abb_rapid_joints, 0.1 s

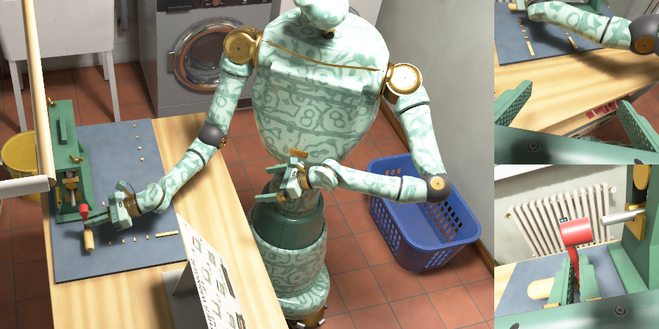R joints 23 6 15 68 -54 -51 -92, 553 -529 78, 51 -81 -28, -84 -54 1, 8. L joints 62 35 -90 122 73 -35 4, 314 -64 183, 0 -85 -53, -100 -1 1, 110. Torso joints 437. Base. Camera 1549 125 1532, -69 -14 -71, -29 95 9
T_ROB_R: MoveAbsJ [22.6,5.8,15.0,67.9,-54.4,-50.6,-92.2], vmax, fine, tool0;
T_ROB_R: g_MoveTo 8.3;
T_ROB_L: MoveAbsJ [62.1,35.3,-90.1,121.7,72.8,-34.8,3.6], vmax, fine, tool0;
T_ROB_L: g_MoveTo 110.0;
Set_torso [437.4];
Set_base [0.0,0.0,0.0];

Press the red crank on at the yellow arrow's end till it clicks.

T_ROB_R: MoveAbsJ [25.4,9.1,13.7,59.6,-59.2,-47.5,-85.2], vmax, fine, tool0;
T_ROB_R: g_MoveTo 0.5;
T_ROB_L: MoveAbsJ [62.1,35.4,-90.2,121.7,72.9,-34.7,3.4], vmax, fine, tool0;
Set_base [0.1,-0.1,0.0];
